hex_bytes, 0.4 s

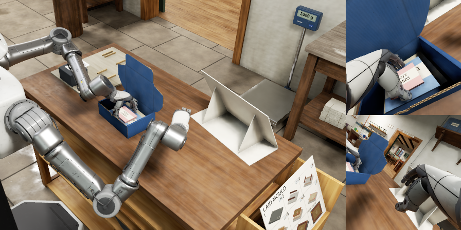R 73 998 1176, 11 84 54, 17 -55 82, 64, tips 12 11 134, 25 91 136, 6 91 136, -12 91 131. L -177 1147 1428, 6 100 -4, -75 2 -67, 84, tips 11 -1 134, 25 -100 135, 6 -102 135, -12 -101 132. Base. Camera 1189, 3 63 78, 100 -5 0

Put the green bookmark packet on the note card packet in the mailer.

80080080080080080061B80080080080080080080080080080080080079C8494B880080080030180480C8018008008008008008007FA7E9801800800800
